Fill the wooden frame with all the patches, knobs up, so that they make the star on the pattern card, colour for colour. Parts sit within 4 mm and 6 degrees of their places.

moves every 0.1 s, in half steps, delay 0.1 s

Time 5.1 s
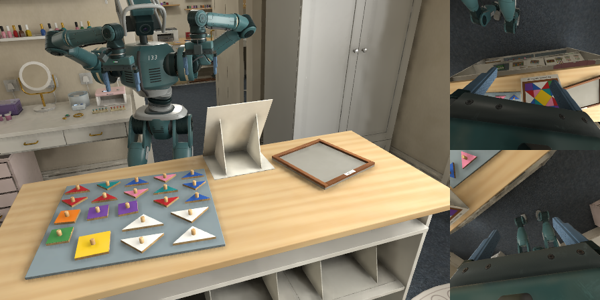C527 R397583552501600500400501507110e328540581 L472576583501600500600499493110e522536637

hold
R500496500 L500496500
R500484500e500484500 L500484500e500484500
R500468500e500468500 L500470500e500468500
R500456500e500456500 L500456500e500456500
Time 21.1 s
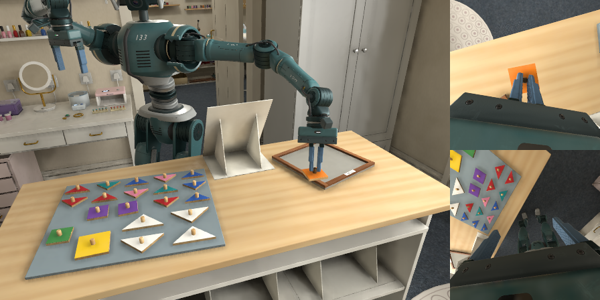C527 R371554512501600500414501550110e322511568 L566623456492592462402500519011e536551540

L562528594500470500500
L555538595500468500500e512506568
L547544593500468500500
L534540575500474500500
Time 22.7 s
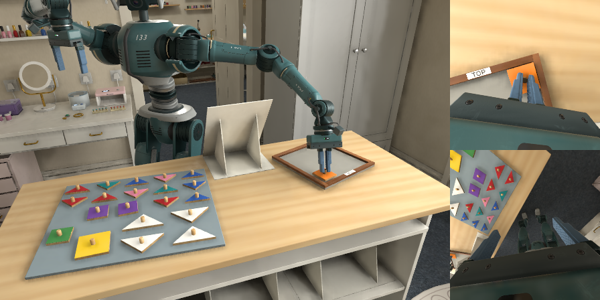C527 R371554512501600500414501550110e322511568 L583644486501592461400498491011e540559559

L499504494
L501504497500500500513
hold
hold
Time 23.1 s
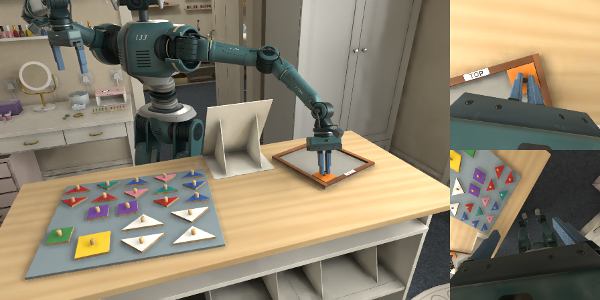C527 R371554512501600500414501550110e322511568 L583646486501592461400498492013e539560558

hold
hold
hold
hold
L500480500
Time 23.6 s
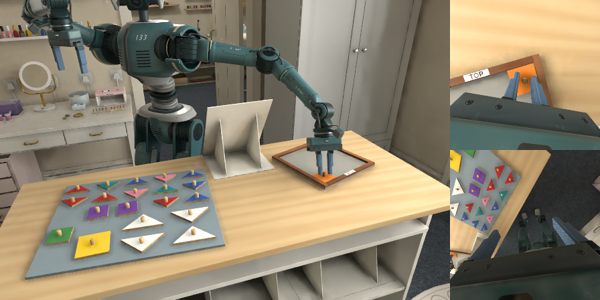C527 R371554512501600500414501550110e322511568 L583646485501592461400498491024e539560558

L495460498500502500500
L474456484500510500500
L450462467500520500500
L425464451500528500500e502478495
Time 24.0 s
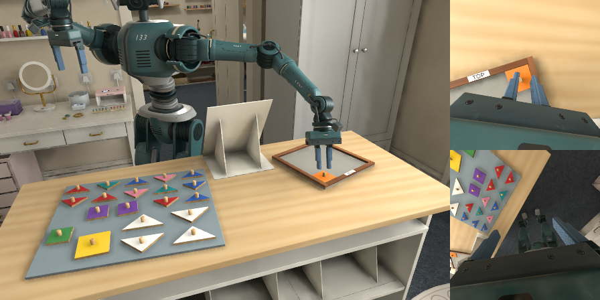C527 R371554512501600500414501550110e322511568 L581640484500592461400498494024e540555559

L412462442500532500500e500482491
L403460437498536501500
L400462441498536501500
L398468440496538502500
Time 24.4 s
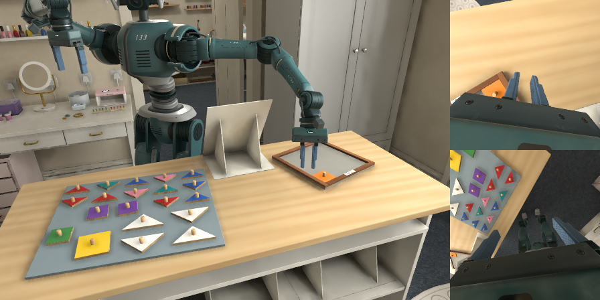C527 R371554512501600500414501550110e322511568 L561630472491592462402498520024e540551557

L395474444496536502500
L396478445497536504500
L392484447496536505500e492506462
L387490450494536505500e491512460
